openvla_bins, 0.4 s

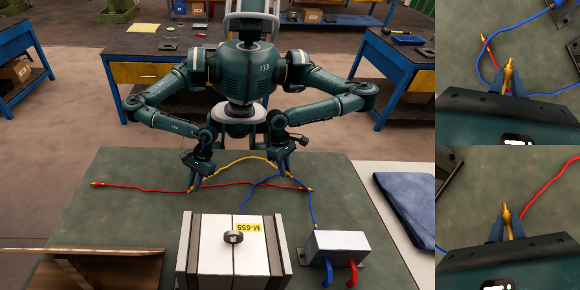R -90 154 917, -27 90 34, -80 -41 44, 18. L 250 99 907, 25 88 41, -72 45 -53, 18. Base. Camera 1639, 2 -74 -67

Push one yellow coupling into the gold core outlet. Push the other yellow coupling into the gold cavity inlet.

162 145 108 127 89 94 0 112 141 100 128 170 165 0 128 128 128
